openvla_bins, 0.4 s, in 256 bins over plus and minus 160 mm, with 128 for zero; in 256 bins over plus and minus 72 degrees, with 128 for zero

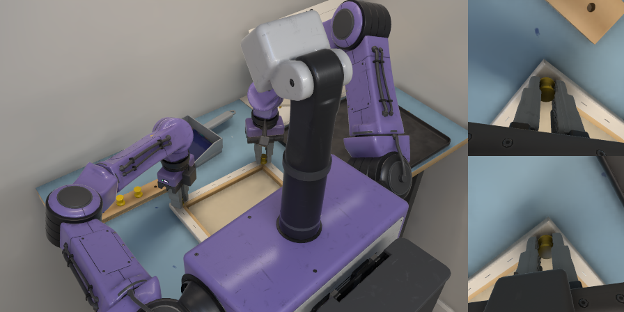R 79 3 1427, 1 73 68, 99 -9 9, 18. L -136 108 1314, 1 74 67, 45 -60 66, 18. Base. Camera 1005, -1 -74 -68

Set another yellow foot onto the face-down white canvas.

128 128 128 128 177 173 1 127 128 128 129 176 172 0 128 128 128
